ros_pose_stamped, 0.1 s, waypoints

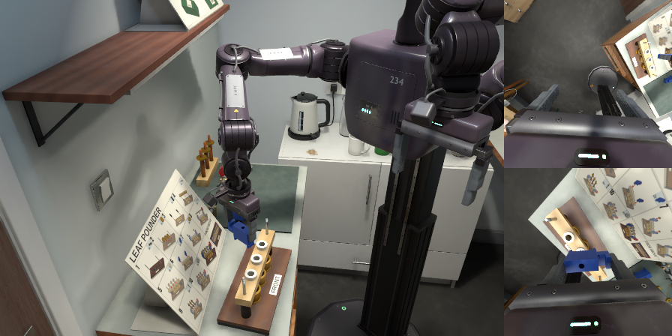R 504 -141 232, -1 0 -100, 12 -99 0, 78. L 432 300 575, 0 0 -100, 0 -100 0, 110. Base. Camera 975 542 930, -52 -68 -52, -78 62 -4
right_pose: {position: {x: 0.5044, y: -0.1415, z: 0.2316}, orientation: {x: 0.998, y: 0.060, z: -0.003, w: 0.001}}
right_gripper: {position: 0.0780}
left_pose: {position: {x: 0.4317, y: 0.2999, z: 0.5749}, orientation: {x: 1.000, y: 0.000, z: -0.001, w: 0.001}}
left_gripper: {position: 0.1100}
base: {forward: 0.0000, left: 0.0000, turn_left: 0.000}

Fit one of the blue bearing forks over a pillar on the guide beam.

right_pose: {position: {x: 0.5350, y: -0.1084, z: 0.2421}, orientation: {x: 0.984, y: 0.176, z: 0.002, w: 0.000}}
right_gripper: {position: 0.0724}
left_pose: {position: {x: 0.4317, y: 0.2999, z: 0.5749}, orientation: {x: 1.000, y: 0.000, z: -0.001, w: 0.000}}
base: {forward: 0.0001, left: -0.0001, turn_left: 0.000}
